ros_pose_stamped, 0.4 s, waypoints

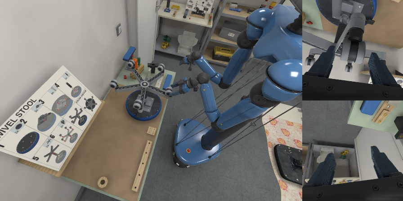R 366 -430 263, 23 -52 -82, 91 41 0, 72. L 445 30 377, 70 2 -71, -4 100 -1, 68. Base. Camera 508 678 1129, 7 -57 -82, -97 -22 7
right_pose: {position: {x: 0.3661, y: -0.4298, z: 0.2626}, orientation: {x: 0.519, y: 0.801, z: -0.164, w: 0.250}}
right_gripper: {position: 0.0720}
left_pose: {position: {x: 0.4449, y: 0.0305, z: 0.3772}, orientation: {x: -0.018, y: 0.925, z: 0.003, w: 0.379}}
left_gripper: {position: 0.0684}
base: {forward: 0.0000, left: 0.0000, turn_left: 0.000}

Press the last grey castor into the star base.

right_pose: {position: {x: 0.3660, y: -0.4298, z: 0.2626}, orientation: {x: 0.519, y: 0.801, z: -0.164, w: 0.250}}
left_pose: {position: {x: 0.4626, y: 0.0843, z: 0.4208}, orientation: {x: -0.103, y: 0.922, z: -0.002, w: 0.374}}
base: {forward: -0.0002, left: 0.0000, turn_left: 0.000}
